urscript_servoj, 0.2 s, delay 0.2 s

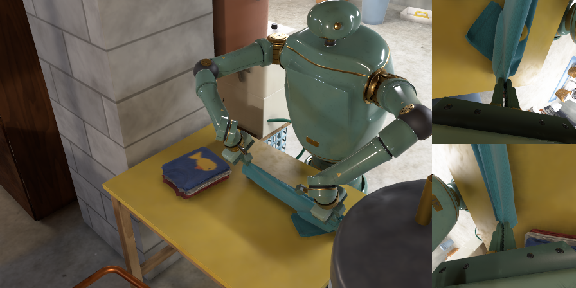R joints 102 18 -105 87 -99 107 -60, 437 -72 97, -48 -4 -88, 88 1 -48, 3. L joints -52 138 34 97 153 -87 -33, 433 310 95, -47 -4 -88, -88 -3 47, 4. Torso joints 217. Base. Camera 1352 867 1098, -52 -63 -58, -76 65 -3
servoj([1.7794, 0.3224, -1.8277, 1.5239, -1.7328, 1.8590, -1.0449]) # right
rq_move(247) # right
servoj([-0.9002, 2.4027, 0.5929, 1.6876, 2.6712, -1.5239, -0.5755]) # left
rq_move(245) # left
set_torso([0.217])
set_base([0.000, 0.000, 0.0000])

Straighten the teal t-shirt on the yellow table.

servoj([1.7375, 0.2835, -1.8550, 1.4156, -1.7443, 1.8382, -1.1063]) # right
rq_move(255) # right
servoj([-1.0279, 2.4257, 0.6706, 1.5662, 2.6471, -1.5463, -0.6026]) # left
rq_move(246) # left
